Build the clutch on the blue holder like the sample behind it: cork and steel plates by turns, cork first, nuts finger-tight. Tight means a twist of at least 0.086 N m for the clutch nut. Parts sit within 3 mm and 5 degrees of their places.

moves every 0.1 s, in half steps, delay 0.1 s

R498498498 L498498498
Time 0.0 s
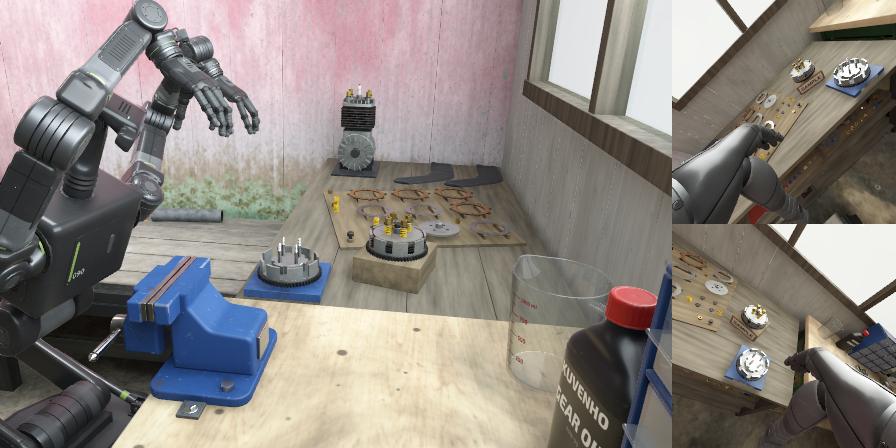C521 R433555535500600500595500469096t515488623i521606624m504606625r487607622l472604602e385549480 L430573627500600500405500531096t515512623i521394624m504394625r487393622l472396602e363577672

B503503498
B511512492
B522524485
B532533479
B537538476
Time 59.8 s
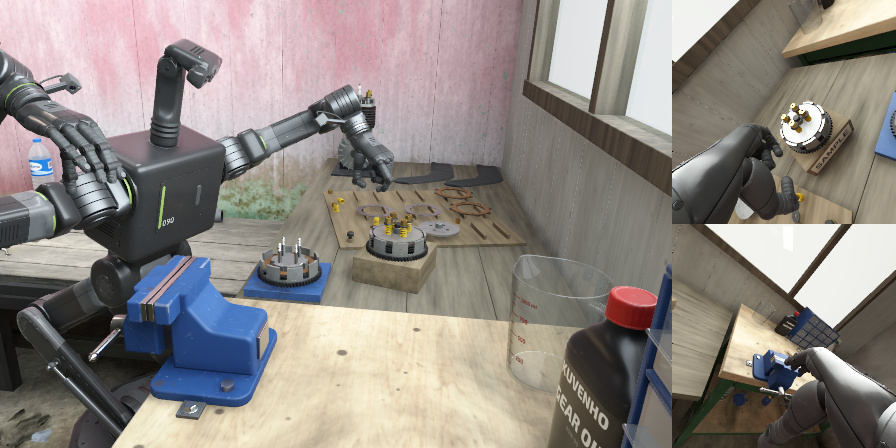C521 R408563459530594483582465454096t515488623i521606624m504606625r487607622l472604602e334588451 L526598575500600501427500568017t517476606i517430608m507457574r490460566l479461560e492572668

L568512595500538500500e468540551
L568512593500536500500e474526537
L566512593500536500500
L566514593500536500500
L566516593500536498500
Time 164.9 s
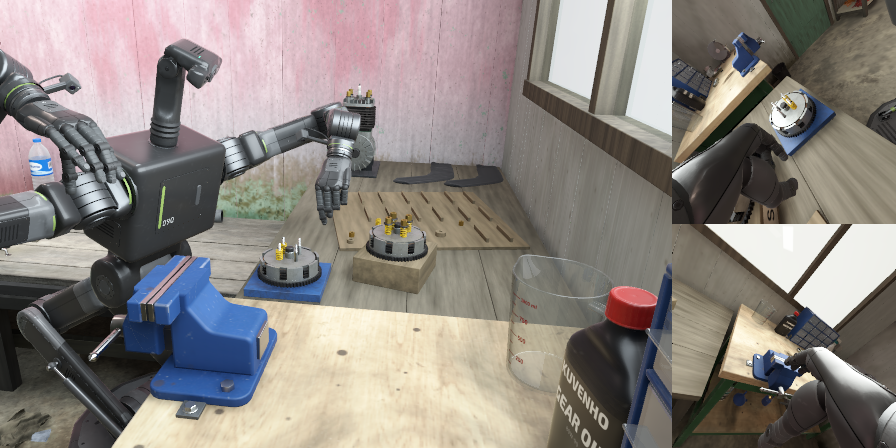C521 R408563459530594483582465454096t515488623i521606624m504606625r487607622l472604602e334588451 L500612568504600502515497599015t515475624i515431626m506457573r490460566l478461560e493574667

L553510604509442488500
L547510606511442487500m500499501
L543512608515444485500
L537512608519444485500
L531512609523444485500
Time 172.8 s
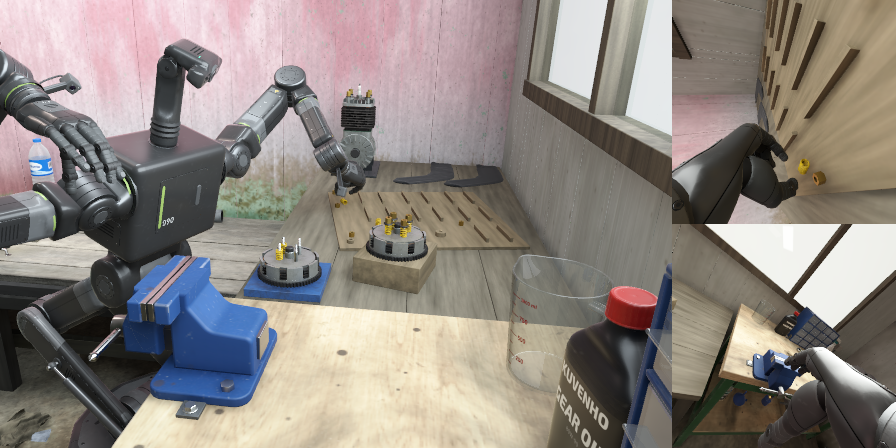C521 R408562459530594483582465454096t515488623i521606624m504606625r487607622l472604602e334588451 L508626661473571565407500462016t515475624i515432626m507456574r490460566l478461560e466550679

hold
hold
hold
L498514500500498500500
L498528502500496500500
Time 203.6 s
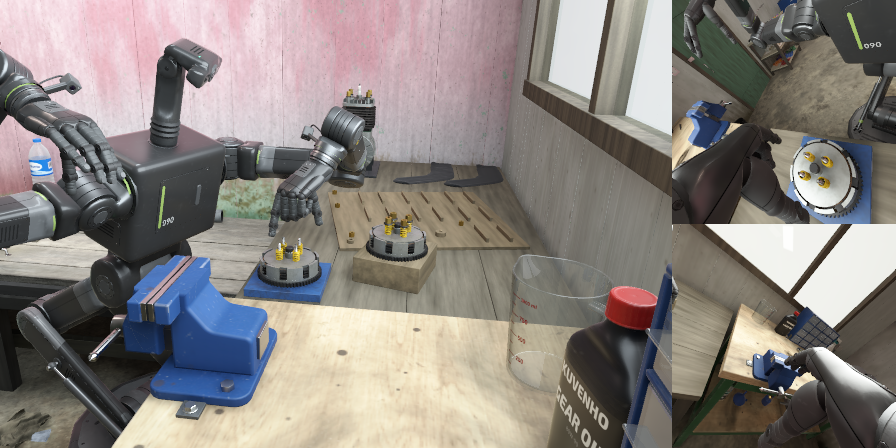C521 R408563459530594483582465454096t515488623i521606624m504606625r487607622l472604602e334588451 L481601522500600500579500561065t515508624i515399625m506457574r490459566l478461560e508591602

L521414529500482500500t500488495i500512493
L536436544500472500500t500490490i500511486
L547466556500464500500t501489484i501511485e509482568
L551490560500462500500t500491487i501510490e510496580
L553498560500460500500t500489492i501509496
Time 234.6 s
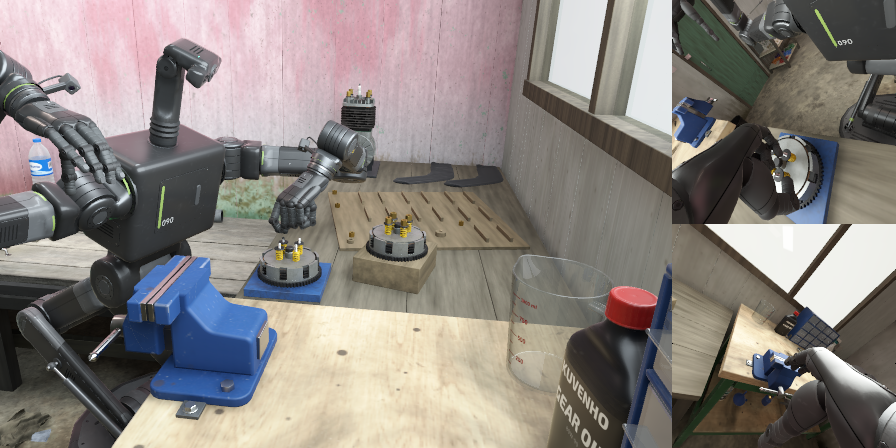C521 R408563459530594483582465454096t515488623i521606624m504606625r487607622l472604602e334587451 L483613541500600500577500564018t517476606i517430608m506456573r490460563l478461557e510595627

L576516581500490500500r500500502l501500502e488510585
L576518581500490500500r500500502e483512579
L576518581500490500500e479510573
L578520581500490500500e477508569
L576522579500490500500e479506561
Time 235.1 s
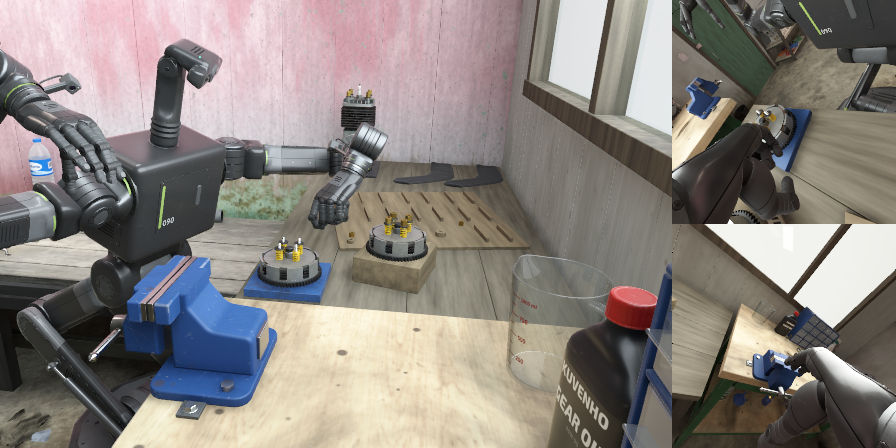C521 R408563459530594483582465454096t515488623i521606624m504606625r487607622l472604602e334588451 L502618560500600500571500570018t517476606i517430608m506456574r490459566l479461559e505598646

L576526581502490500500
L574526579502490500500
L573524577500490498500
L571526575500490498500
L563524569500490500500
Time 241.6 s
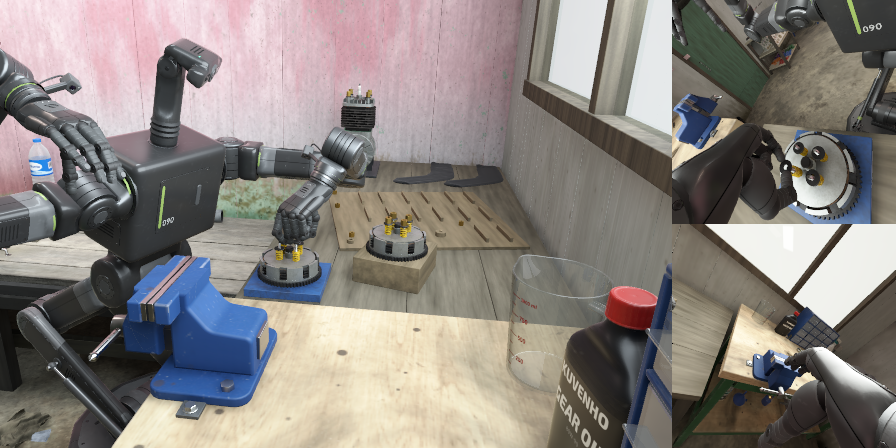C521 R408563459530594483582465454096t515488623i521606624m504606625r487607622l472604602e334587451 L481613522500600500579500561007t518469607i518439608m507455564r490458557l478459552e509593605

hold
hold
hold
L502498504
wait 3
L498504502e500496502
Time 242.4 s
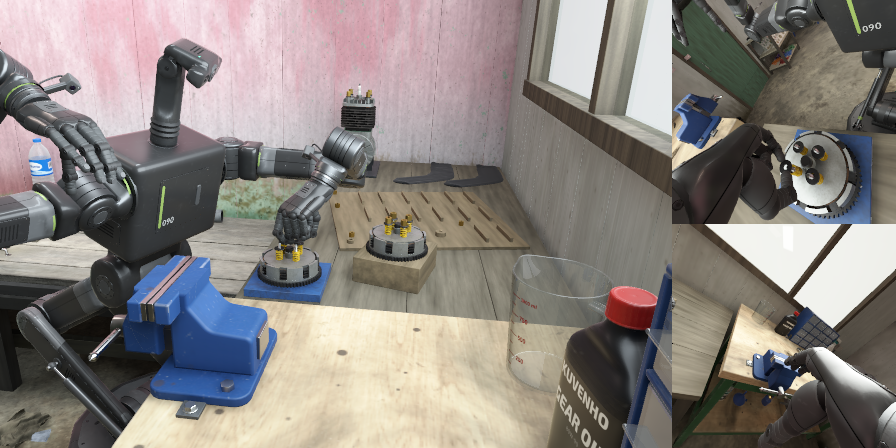C521 R408563459530594483582465454096t515488623i521606624m504606625r487607622l472604602e334587451 L482613522500600500579500561007t518469607i518439608m507455564r490458557l478459552e509593605

L498512502
L498518502
L498518502
L498512502
hold
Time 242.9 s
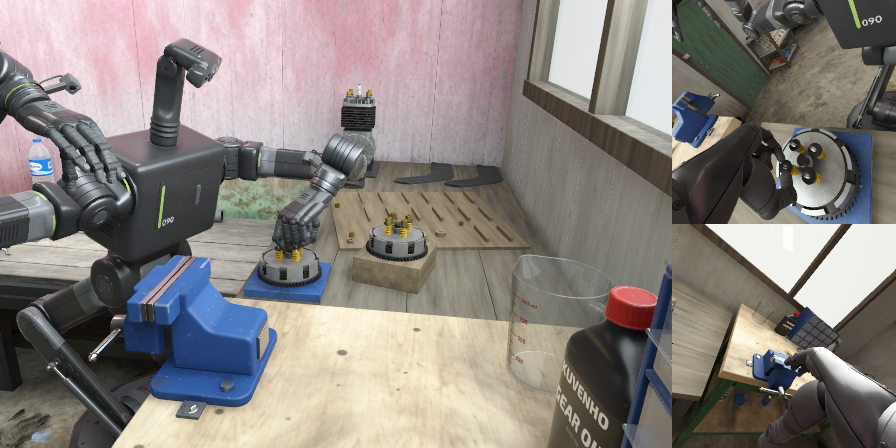C521 R408563459530594483582465454096t515488623i521606624m504606625r487607622l472604602e334587451 L481617522500600500579500561007t518469607i518439608m507455564r490458557l478459552e509595606

hold
hold
L500498504t499499499i500503499
L502500504t501500500i500501500
Lt500501500i500499500
Lt500502500i500498500
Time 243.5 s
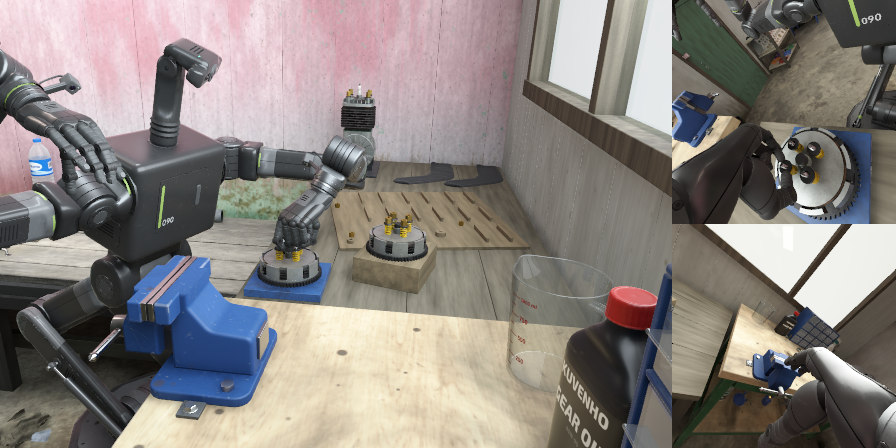C521 R408563459530594483582465454096t515488623i521606624m504606625r487607622l472604602e334587451 L481618522500600500579500561007t518469607i518439609m507455564r490458557l478459552e509595606

L500496504t500503500i500497500
L500492504t500504500i500495500m500500502r500500501l500500501
L500480504t499505500i499493499m500501505r500500503l501502503
L498468502t499503500i499495499m500500506r500501503l501502505
L498458502m500500506r500503504l500500504
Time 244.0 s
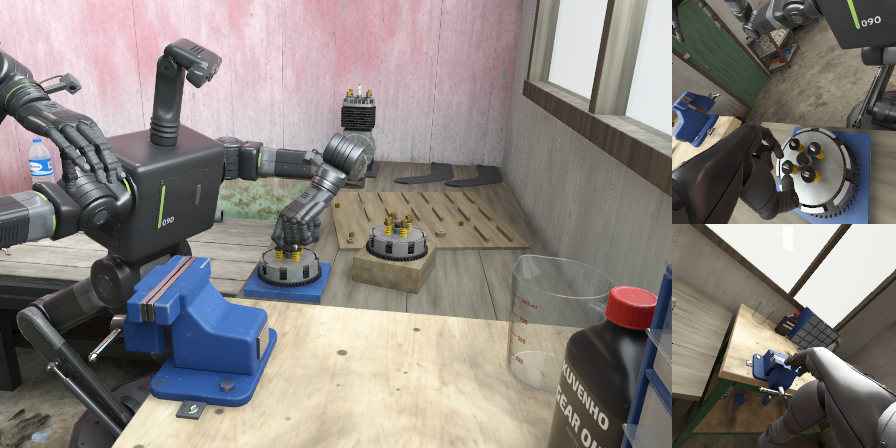C521 R408563459530594483582465454096t515488623i521606624m504606625r487607622l472604602e334587451 L482614522500600500579500561017t517475607i517431608m507456568r490458560l479461555e509594606

L498458502m500501505r500503504l500500503
L500470502m500501504
Lr500500502l500500502
hold
Lr500499501
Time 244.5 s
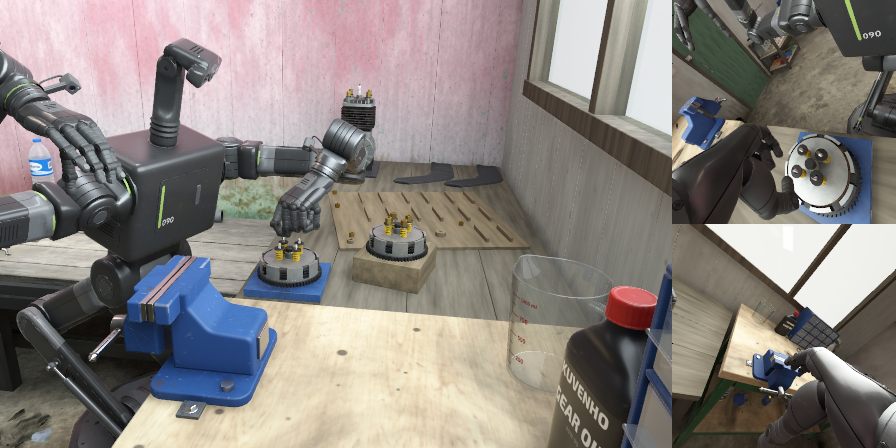C521 R408563459530594483582465454096t515488623i521606624m504606625r487607622l472604602e334587451 L482609522500600500579500561017t517476607i517431608m507456574r490461564l478460559e508591605

Lr500499501
Lt500500501i500499502l501501501
Lt501505508i498492510r500500501
Lt501518516i498478516
Lt500529515i499471513r500500501
Lt500529508i500477506
Lt498519501
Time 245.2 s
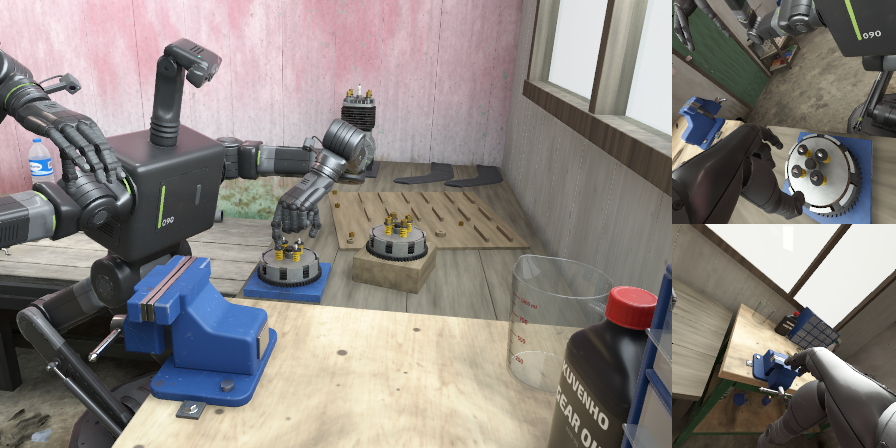C521 R408563459530594483582465454096t515488623i521606624m504606625r487607622l472604602e334587451 L482609522500600500579500561060t518503625i515400625m507456574r490460566l479461560e508591605

Lt497509499i500495499
Lt498503499
hold
L500490510500496500500t500494501i500507501
L507474520500490500500t500488501i500511501
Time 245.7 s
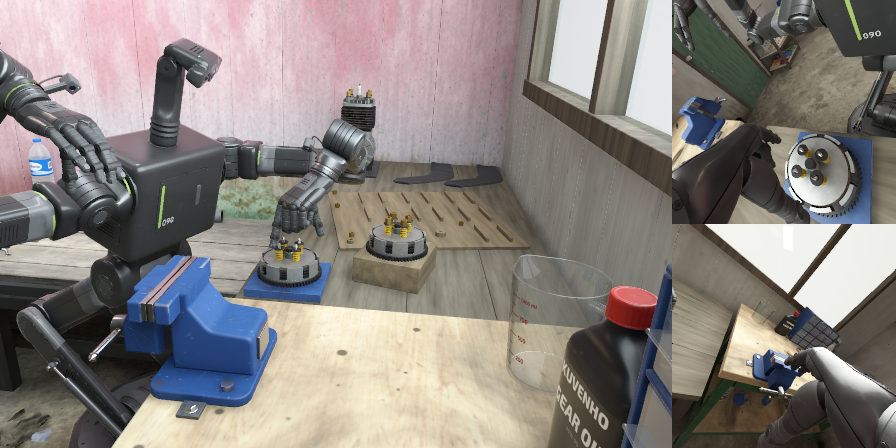C521 R408563459530594483582465454096t515488623i521606624m504606625r487607622l472604602e334587451 L482609522500600500579500561069t515511623i515397624m507456574r490460566l479461560e509591605

L514470537500480500500t500485501i500512501
L522484555500470500500t499488500i500512500e509490572
L527502567500464500500t499488500i500513500e506498592
L529508573500460500500t500487500i500512500
L529508573500460500500t500487500i500512500
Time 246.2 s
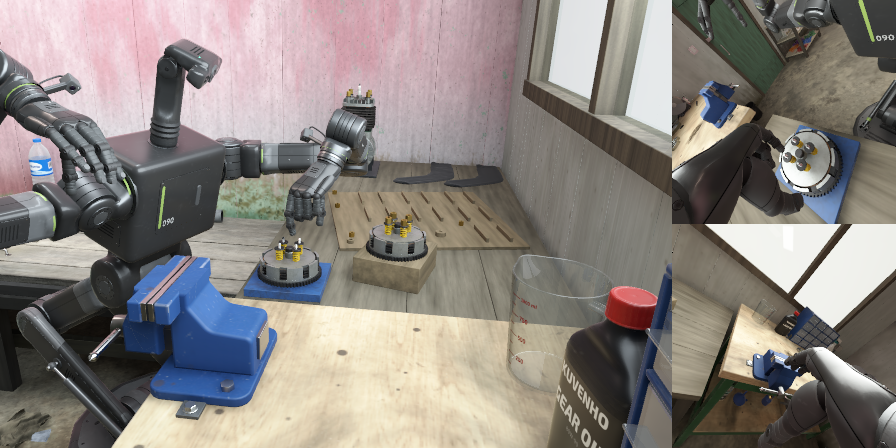C521 R408562459530594483582465454096t515488623i521606624m504606625r487607622l472604602e334587451 L487606535500600500561500579037t515489624i515418625m507456574r490460566l479461560e510589622

L529512573500460500500t500489500i500512500
L529512571500460500500t500491500i500512500
L529512571500460500500t500492500i500505500
L527512571500462500500t500498500i500504500
L529512573500462500500t500496500
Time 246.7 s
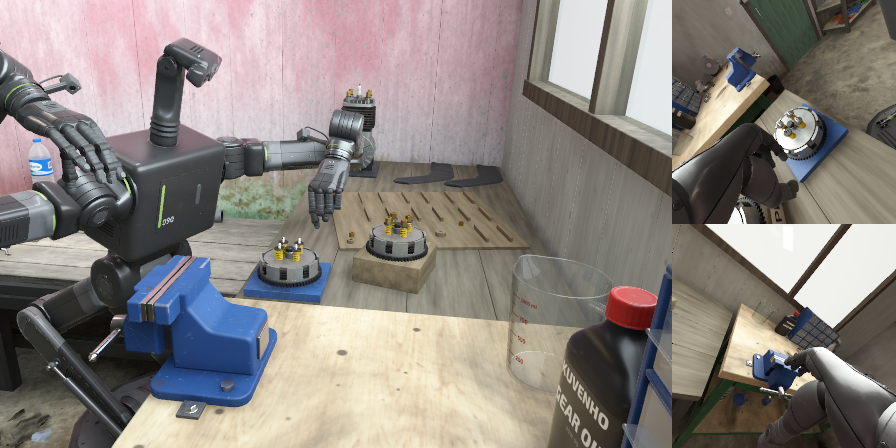C521 R408563459530594483582465454096t515488623i521606624m504606625r487607622l472604602e334588451 L494609551500600500534500594017t515476625i515431625m507456574r490460566l479461560e507591641

L529514573500460500500t501497499i501505499r500499500
L529514573500460500500t500498500i500501500e460498584
L527514571500460500500t500499500e456496580
L529516571500460500500e451496576
L529516571500460500500
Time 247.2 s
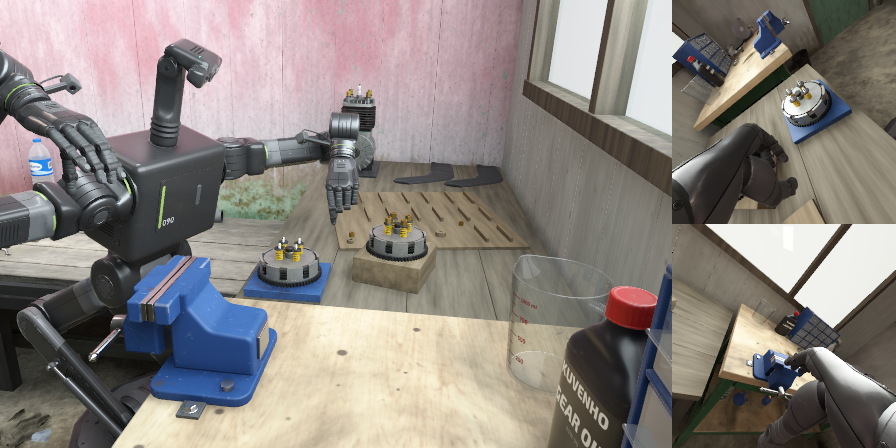C521 R408563459530594483582465454096t515488623i521606624m504606625r487607622l472604602e334588451 L501613568500600500500500600013t515473624i515434625m507456574r490460566l479461560e498592663

L529518571502460500500
L529518571502460500500
L529520571500460500500
L527520569500462500500
L527524565500464500500
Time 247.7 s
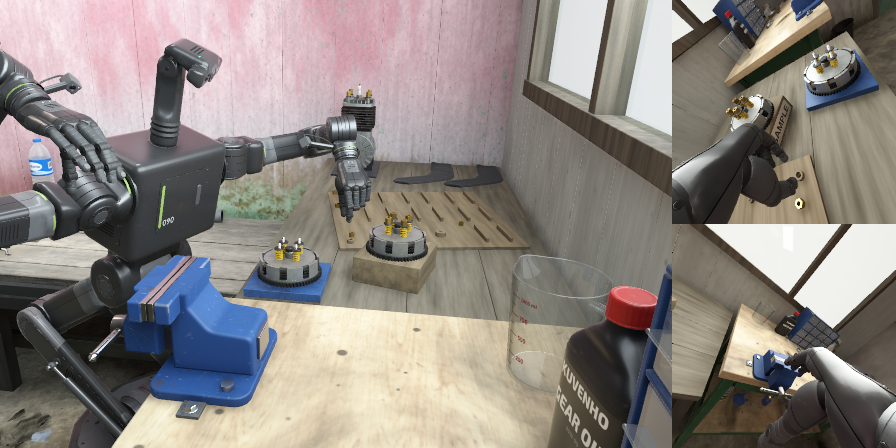C521 R408563459530594483582465454096t515488623i521606624m504606625r487607622l472604602e334588451 L509619587500600500463500593013t515473624i515433625m507456574r490460566l479461560e481591682

L522532551500470500500
L511542532500482500500
L503536512
L500520504
L500504500
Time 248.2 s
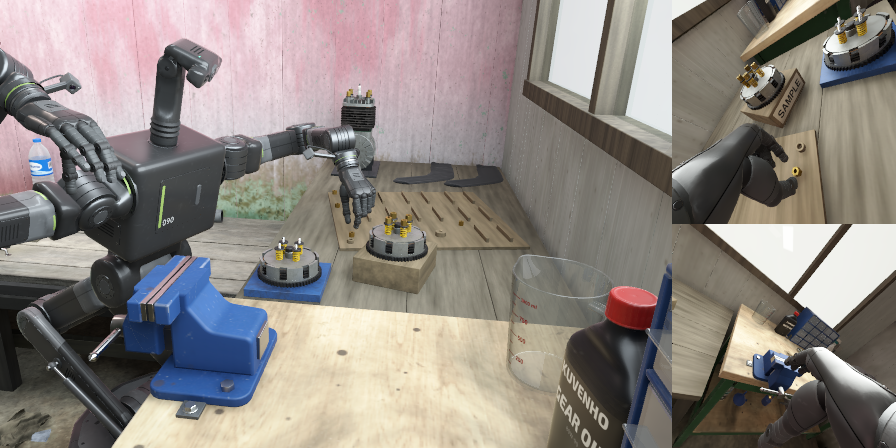C521 R408563459530594483582465454096t515488623i521606624m504606625r487607622l472604602e334588451 L512627594500600500450500587013t515473624i515433625m507456574r490460566l479461560e474591688

hold
hold
L500498500
hold
L500500498
hold
hold
L500498500
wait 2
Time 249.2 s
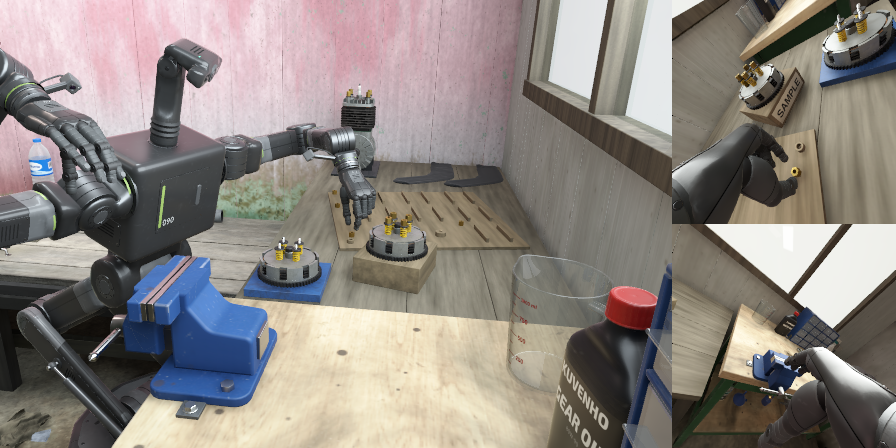C521 R408563459530594483582465454096t515488623i521606624m504606625r487607622l472604602e334588451 L513627594500600500450500587013t515473624i515433625m507456574r490460566l479461560e474591688

L500496500500508498500
L500494500500518498500
L500492500500528500500
L500494500500530500500
L500500500500526500500
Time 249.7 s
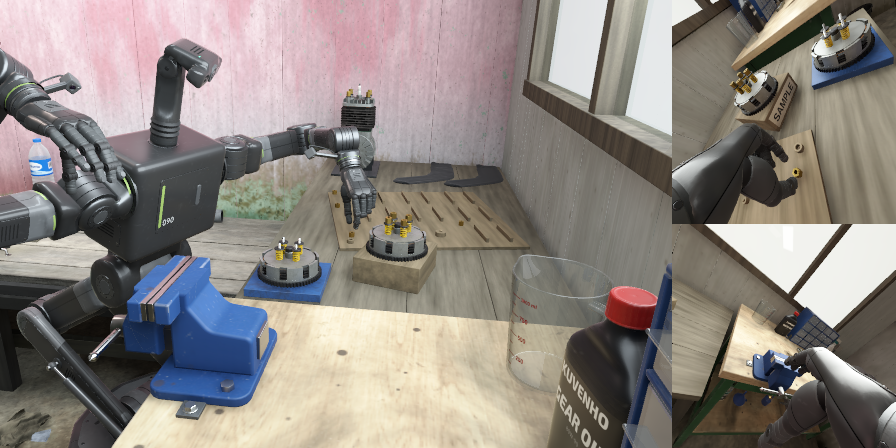C521 R408563459530594483582465454096t515488623i521606624m504606625r487607622l472604602e334588451 L513626594500600500462500593013t515473624i515433625m507456574r490460566l479461560e475591687

L500506502500518500500
L500504502500510500500
hold
hold
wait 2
L498512500500502500500
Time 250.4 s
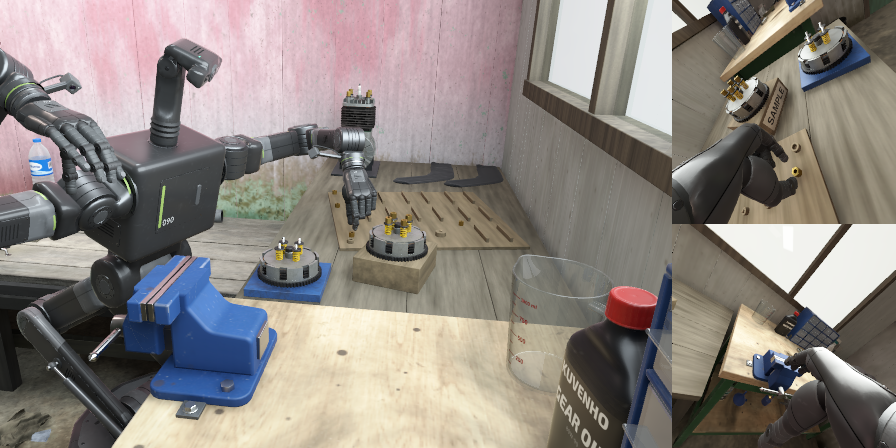C521 R408563459530594483582465454096t515488623i521606624m504606625r487607622l472604602e334588451 L513627594500600500473500596013t515473624i515433625m507456574r490460566l479461560e475592687

L498524500500504500500
L498528500
L500522502500502500500
L500512500
hold
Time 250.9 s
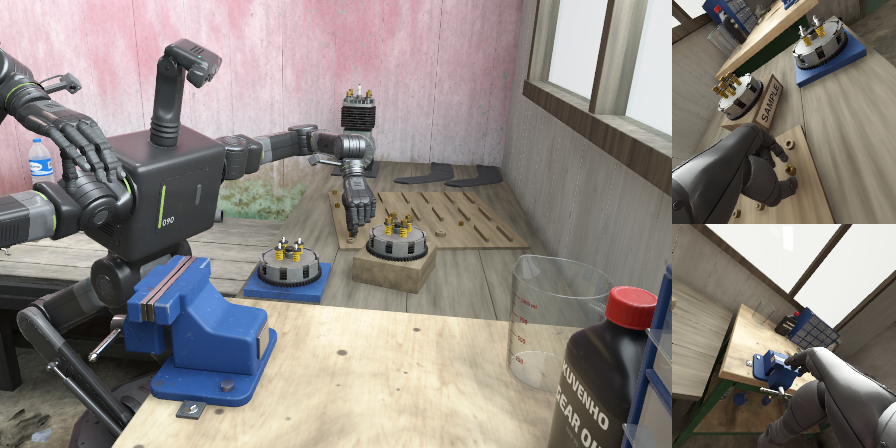C521 R408563459530594483582465454096t515488623i521606624m504606625r487607622l472604602e334588451 L513632594500600500475500597013t515473624i515433625m507456574r490460566l479461560e475592687

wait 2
Lt500495500i500505500
hold
Lt500495500i500505500
Lt500496500i501506500
Lt500496500i501505500
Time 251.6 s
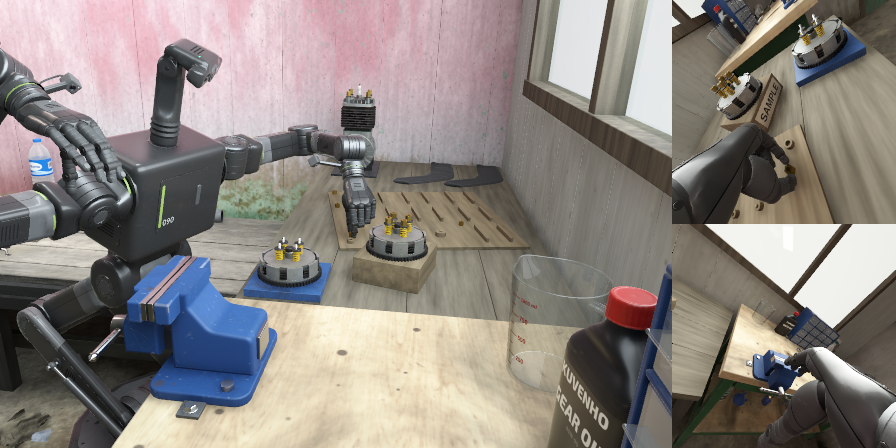C521 R408563459530594483582465454096t515488623i521606624m504606625r487607622l472604602e334588451 L513632594500600500475500597006t515468624i515439626m507456574r490460566l479461560e475592687

Lt500496500i501506500
Lt500498499i500503499
Lt501494498i501507498m500500499r500500499l500500499
L500500502t501489496i502510496m500500497r500500497l500500497
Lt501488496i502511496l501500497
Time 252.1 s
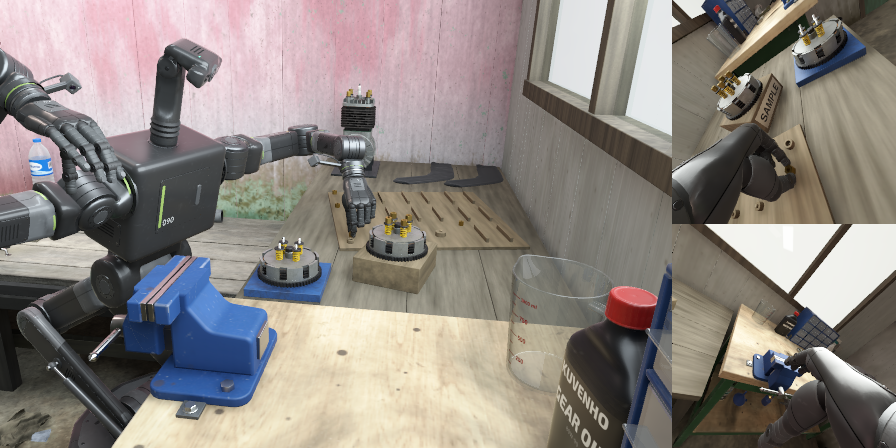C521 R408563459530594483582465454096t515488623i521606624m504606625r487607622l472604602e334588451 L513632594500600500475500597002t515466624i516442626m507456573r490460565l479461559e475592687

L500492502t501488497i502512496m500500497r500500497
L500478500m500500497r500500497l501499497
L494464490500498500500m500500497
L481456471500492500500m500500497r500500497l500500498
L466456447500486500500m500500497r499500497l500500498
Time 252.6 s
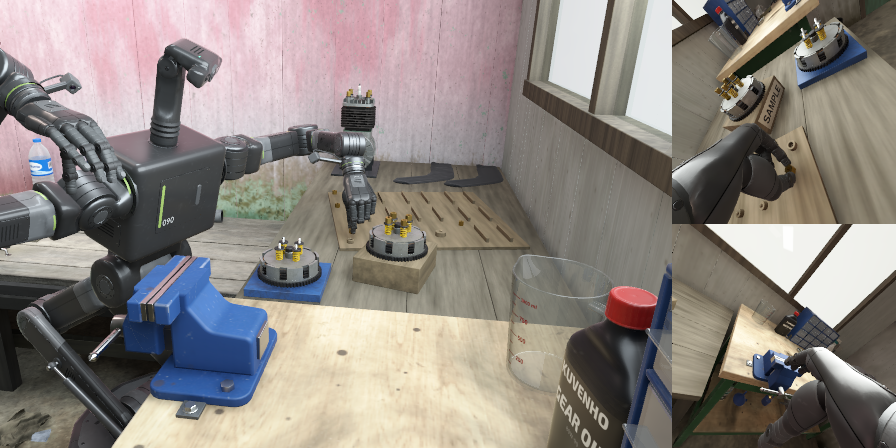C521 R408563459530594483582465454096t515488623i521606624m504606625r487607622l472604602e334588451 L512628593500600500474500597001t515466624i517443626m507456568r491460561l479460555e477592686

L455460428500480500500
L446462416500478500500m500500497r500499498l500499498e567494439
L442464410500476500500
L442464408500476500500
L442466408500474502500t502488496m500499498r499499499l500499499
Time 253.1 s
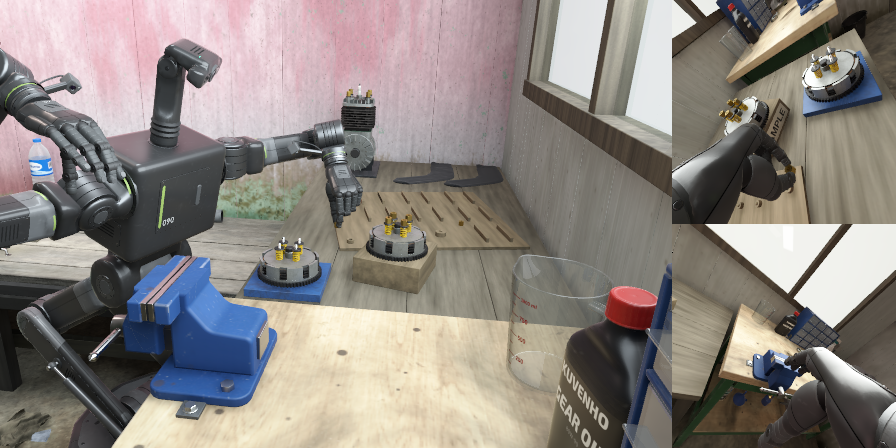C521 R408563459530594483582465454096t515488623i521606624m504606625r487607622l472604602e334588451 L501619576501600500460500592001t515466624i517443626m507456564r490459558l479460552e489591674

L442468410500474502500
L440470409498474500500
L440472409498474500500r500499499
L440474411500474500500e533448350
L442476412500476500500e516444353
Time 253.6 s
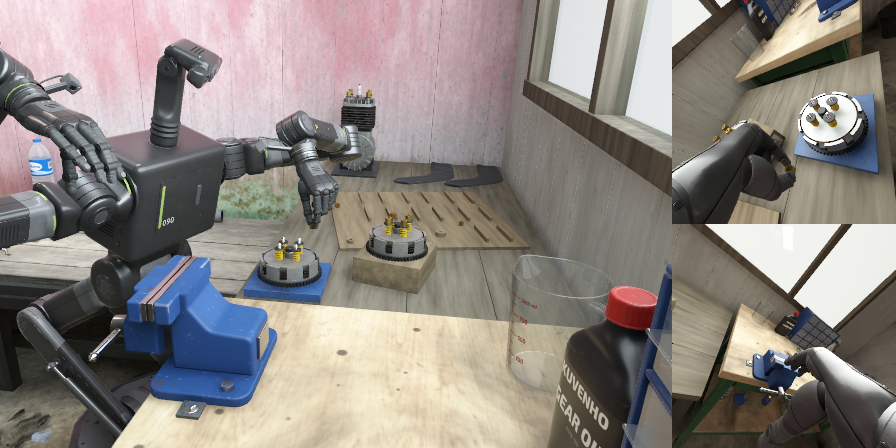C521 R408563459530594483582465454096t515488623i521606624m504606625r487607622l472604602e334588451 L486611551500600500439500579001t515465624i517442626m507455563r490458556l478459551e508582634

L444478416500478500500
L453484430498480500500
L466496449498484500500
L479502471
hold
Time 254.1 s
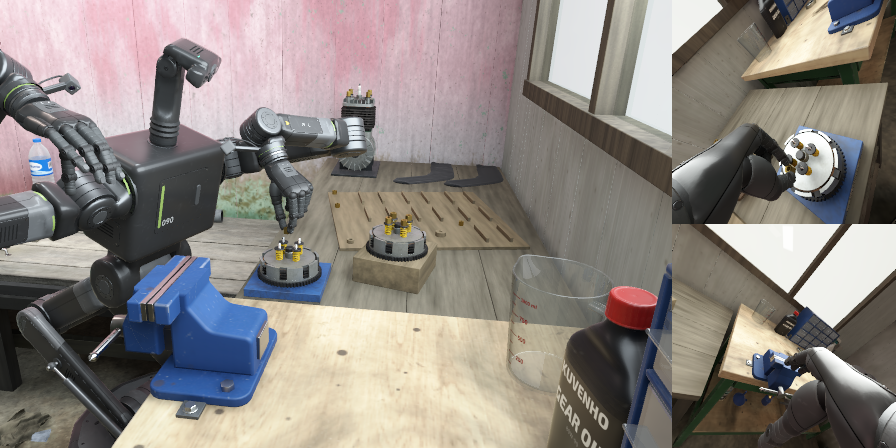C521 R408563459530594483582465454096t515488623i521606624m504606625r487607622l472604602e334587451 L474608533500600500427500568001t515465624i517442626m507455563r490458556l478459551e507574609

hold
L500498502500500500500
L498498502
hold
L500504504
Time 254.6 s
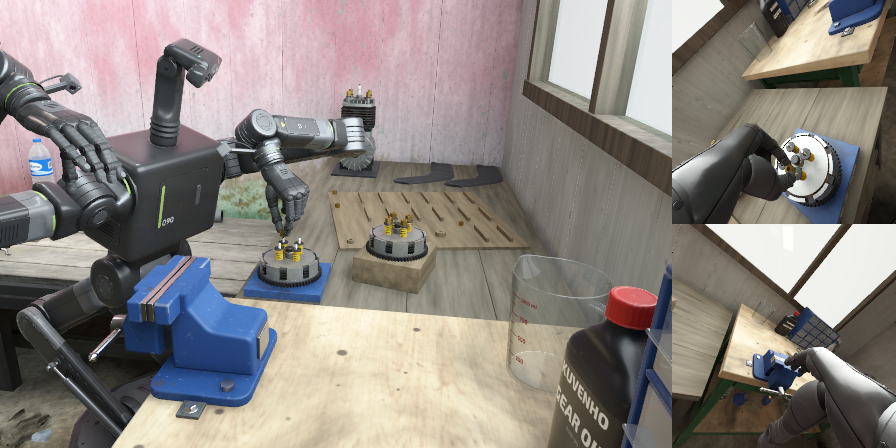C521 R408563459530594483582465454096t515488623i521606624m504606625r487607622l472604602e334587451 L474608532500600500426500568001t515465624i517442626m507455563r490458556l478459551e507574608

L502510504
L502514504
L500512502
L498508502
hold
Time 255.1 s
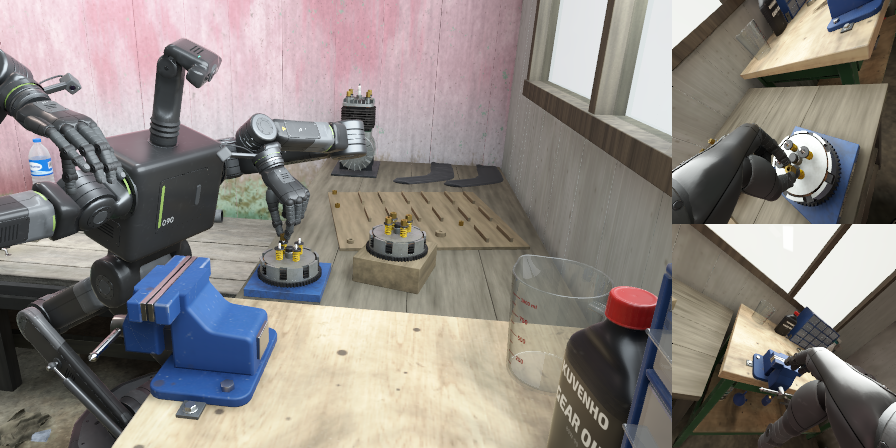C521 R408563459530594483582465454096t515488623i521606624m504606625r487607622l472604602e334587451 L474611532500600500426500568002t516466624i517443626m507455563r490458556l478459551e507576608

L500500502
Lt503488496i501511496
hold
L500500502500512500500
L500500502500534500500
L500500502500564500500
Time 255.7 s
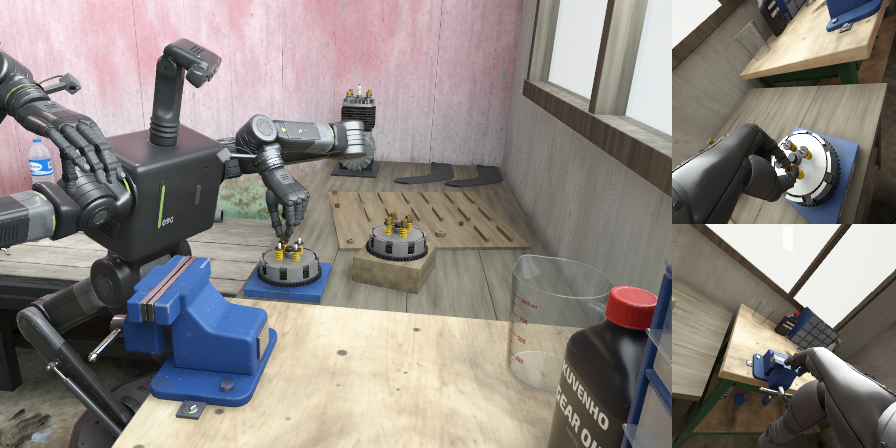C521 R408563459530594483582465454096t515488623i521606624m504606625r487607622l472604602e334587451 L474611532500600500430500572002t516466624i516443625m507455563r490458556l478459551e508577611

L498500500500590500500e511544564
L498500500500606500500
L498500500498612502500t500488496
L498500500498614502500
L498500500498614502500
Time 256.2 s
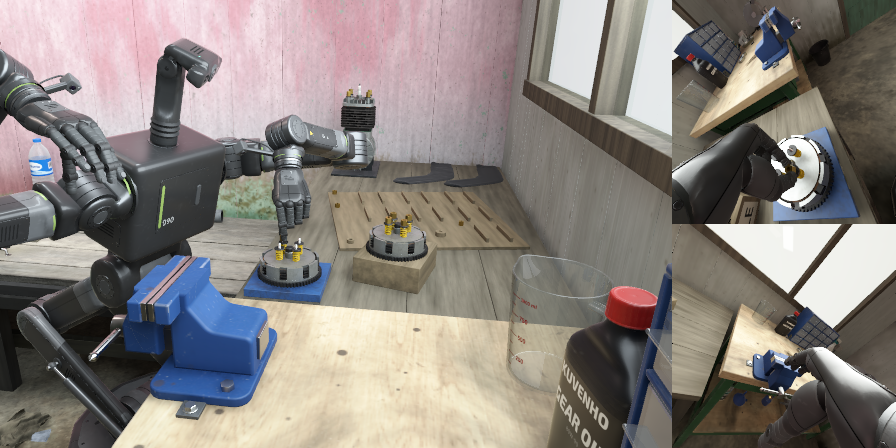C521 R408563459530594483582465454096t515488623i521606624m504606625r487607622l472604602e334588451 L474611532500600501502499600002t517466624i516443625m507455563r490458556l478459551e510589622

L498500500498614500500
L498500502498614500500
L498500502498590502500
L498500502500552502500t499489497
hold
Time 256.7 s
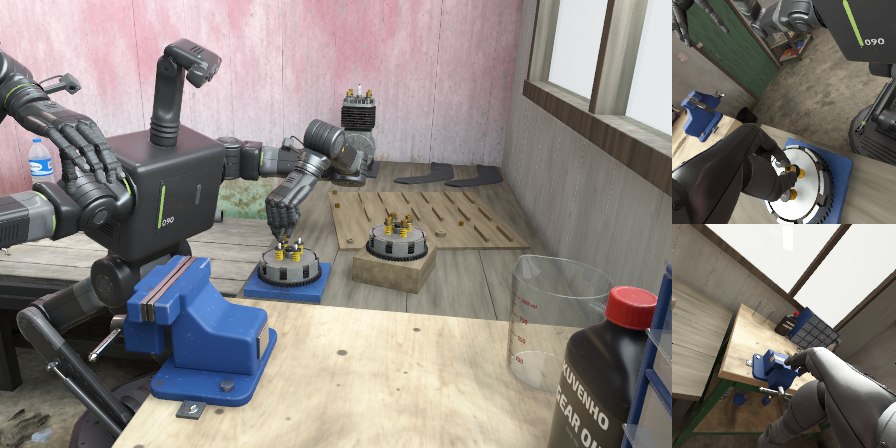C521 R408563459530594483582465454096t515488623i521606624m504606625r487607622l472604602e334588451 L474611532500600500575500567002t518466624i516443625m507455563r490458556l478459551e510596613

hold
hold
Lt499491497i501508497
L498500506t500497499i501503499
L491500516t500501500i500499500
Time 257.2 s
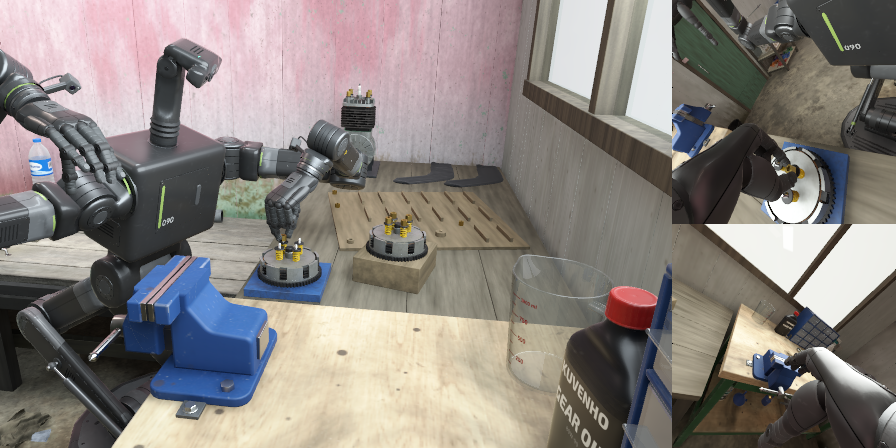C521 R408563459530594483582465454096t515488623i521606624m504606625r487607622l472604602e334588451 L473611532500600500580500561002t517466624i516443625m507455563r490458556l478459551e509596612

L483498523t500502500i500499500
L478498503t501502500i500499500
L483496477t500504500i499495500m500500502r500501501l500501501e499490476
L506498466t499502500r500503503l500501504
L533498473m500501507l500501503
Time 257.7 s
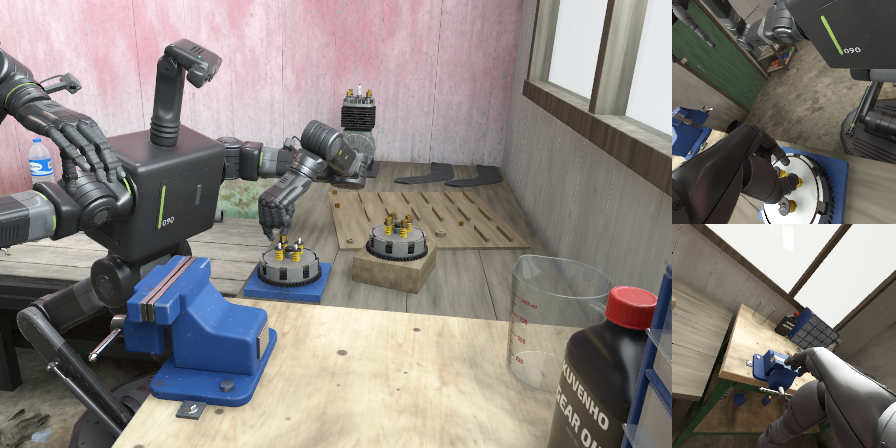C521 R408563459530594483582465454096t515488623i521606624m504606625r487607622l472604602e334588451 L470611531500600501580500561012t523474625i515438626m507455564r490459558l478459553e509595610

L544498496t492496499r500500502l500500503
L537498522t492493499m500501503r500500502
L510498544t498498500m499500502l501501503
L482496547m499500502r500500502
L459498526r500500502l501501503
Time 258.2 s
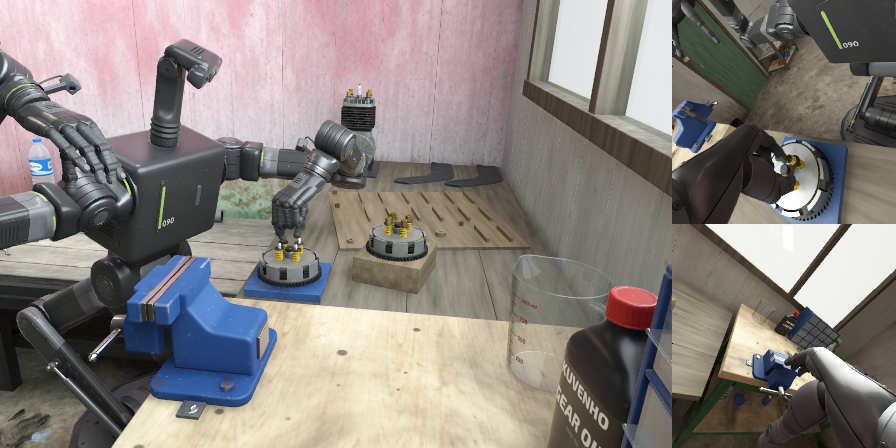C521 R408563459530594483582465454096t515488623i521606624m504606625r487607622l472604602e334588451 L476611534500600500579500561011t514469624i514430627m506456570r490460561l478461557e510596615

L454498502i502508498m500500502r500500502
L473500471i501505499m500500502r500500502
L498500456i500501500m500500502r500500502l500500501
L526498465m500500502r500500502e497492476
L543498484
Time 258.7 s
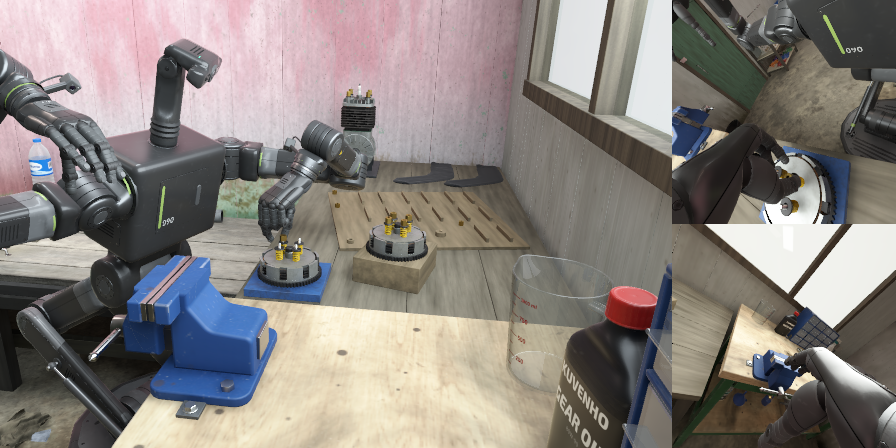C521 R408563459530594483582465454096t515488623i521606624m504606625r487607622l472604602e334588451 L471611530500600501580500561013t522475626i516437626m506457573r490460564l479461559e509596610

L539498514t493492498
L520500541t498497499r500500501
L490498548
L466496536
L454498510t500501500i501507498
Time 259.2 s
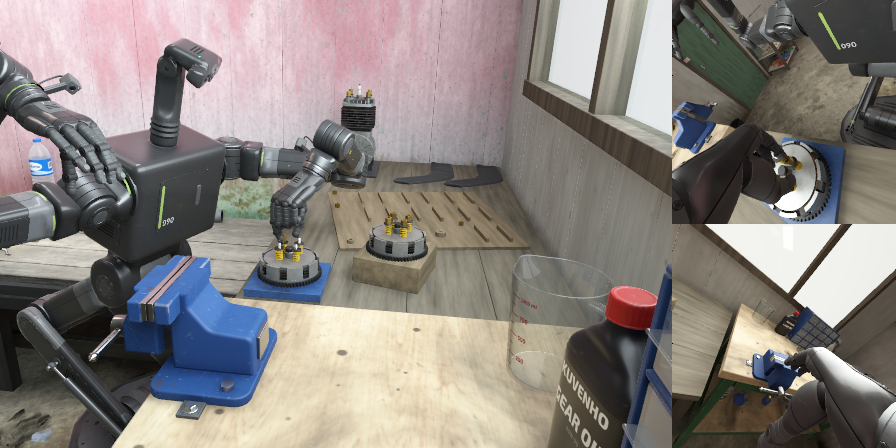C521 R408563459530594483582465454096t515488623i521606624m504606625r487607622l472604602e334587451 L474611535500600500579500561010t514469624i515432626m506456574r490460566l478461559e510596615

L463498480t501501500i501507498
L488500458i500502499
L516500457i500500501
L539498480e500494492
L546500504t492493499
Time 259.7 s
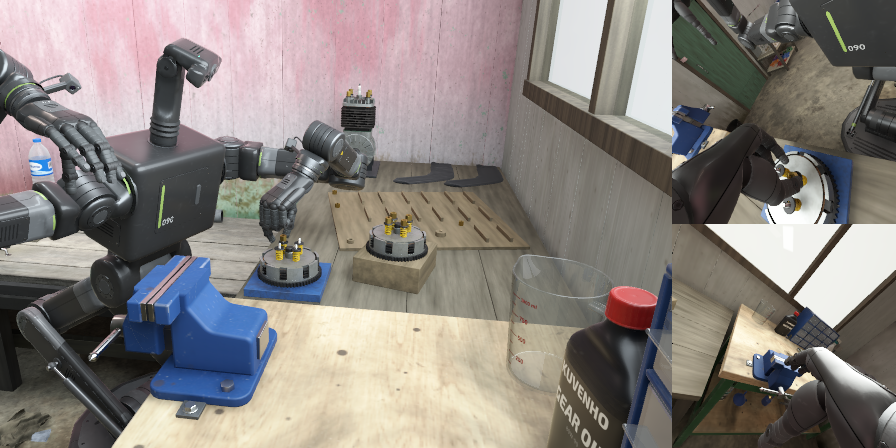C521 R408563459530594483582465454096t515488623i521606624m504606625r487607622l472604602e334588451 L473612529500600501579500561013t518474625i515437626m506457574r490460566l478461559e509596609

L527498533t495494499
L500498548t499498500
L472496539t500501500
L455498520i501505498
L462498490i501508498
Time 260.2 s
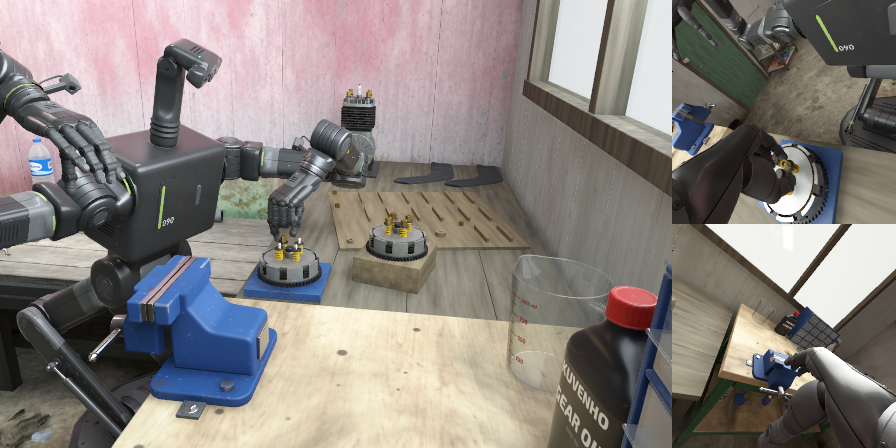C521 R408563459530594483582465454096t515488623i521606624m504606625r487607622l472604602e334587451 L473611535500600500579500561008t515469624i515435626m506456574r490460566l478461559e510596615

L478500465i500502499
L508500458500500500500
L533498469i500499500
L544498496t493494499
L535498524t495493499e503500530
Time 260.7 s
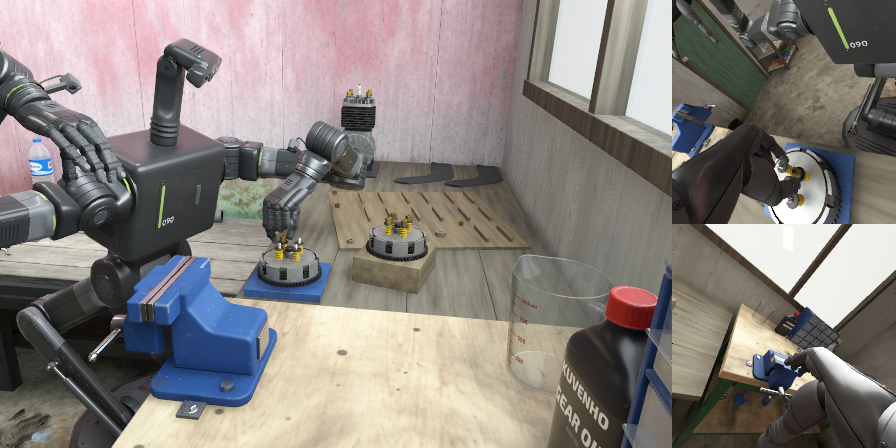C521 R408563459530594483582465454096t515488623i521606624m504606625r487607622l472604602e334588451 L475612529500600501579500561009t516471624i516437625m506456574r490460566l478461559e509596609

L510498546t499498500e504500544
L482498547e504500538
L459498526t501501500i500502500
L454498502i501508499
L473498471
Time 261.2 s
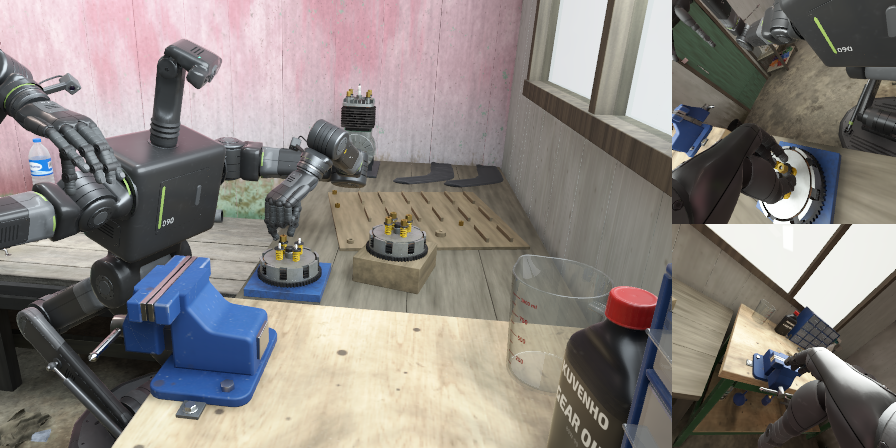C521 R408563459530594483582465454096t515488623i521606624m504606625r487607622l472604602e334588451 L471612535500600500579500561008t515469624i515436625m506457574r490460566l478461559e510596615

L498500456i500501500
L526498465
L543498484t494496499
L539500514t492492499
L520500541t498497500
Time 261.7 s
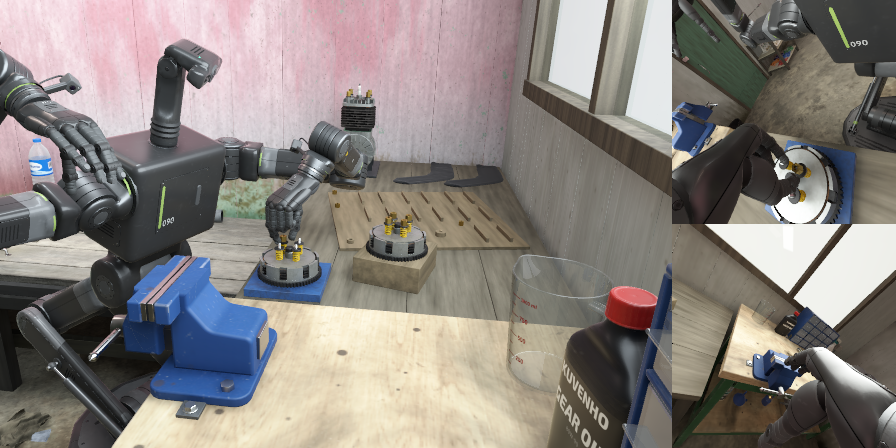C521 R408563458530594483582465454096t515488623i521606624m504606625r487607622l472604602e334588451 L476612530500600501579500561008t515470624i515437626m506457574r490460566l478461559e509596610

L490498548
L466496536e501498526
L454498510t501501500e500494496
L463498480i501507499e499492470
L488500458i500502500e496496458
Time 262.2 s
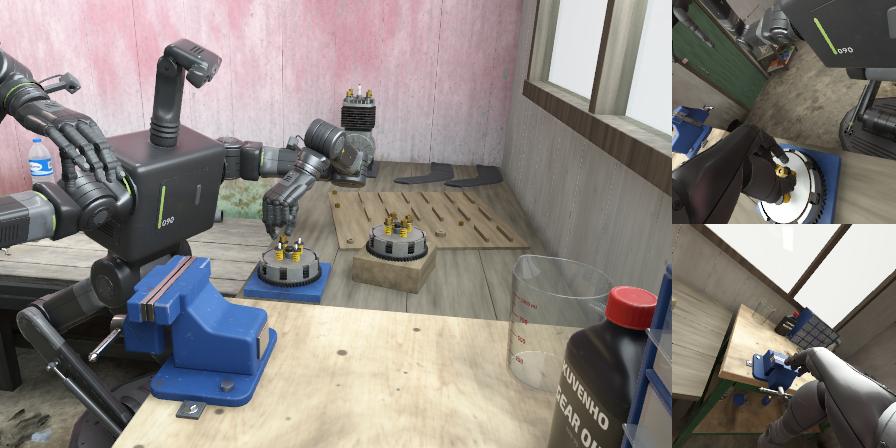C521 R408563459530594483582465454096t515488623i521606624m504606625r487607622l472604602e334588451 L470612534500600500579500561008t515470625i515437626m506457574r490460566l478461559e510596613

L518498457i500500499e496496464
L539498480i500499500e497498488
L544500504t491493499
L525498533t496495499
L502498548t499499500
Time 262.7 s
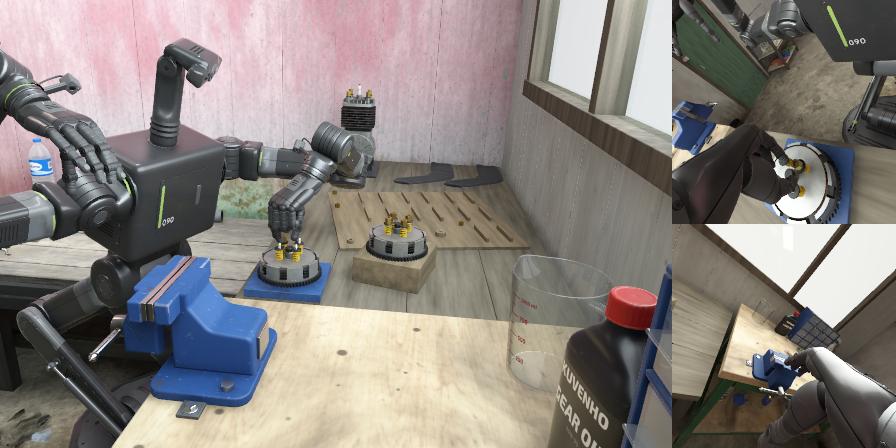C521 R408563459530594483582465454096t515488623i521606624m504606625r487607622l472604602e334588451 L476612530500600500579500561008t515469625i515437626m506456574r490460566l478461559e509595610

L476498535
L461500518
L468498507t501500500i501508498
L486498503
Li500501500
